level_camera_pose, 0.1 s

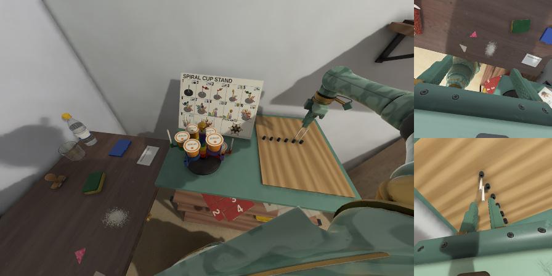R 467 441 489, 0 100 0, -41 0 -91, 21. L -472 230 72, 0 100 0, 11 0 99, 110. Base. Camera 577, 0 75 67, 100 0 0
R617610372500600500459500409021 L382558268500600500511500599110 B500500500

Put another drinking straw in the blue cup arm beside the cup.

R617611372
